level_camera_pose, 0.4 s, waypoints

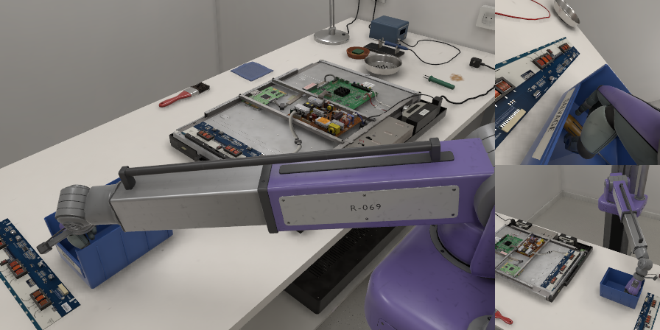R -387 765 713, 15 99 5, -67 6 74, 20, tips 15 20 122, 15 75 123, 6 36 86, -8 31 78, -19 32 70. Camera 1596, -1 59 80, 100 2 0
R403691428515599505433506574020t500500500i500500500m500500500r500500500l500500500

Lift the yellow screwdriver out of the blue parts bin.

R403693428515599505433506574020i500500499m500500499r499500500l500500501
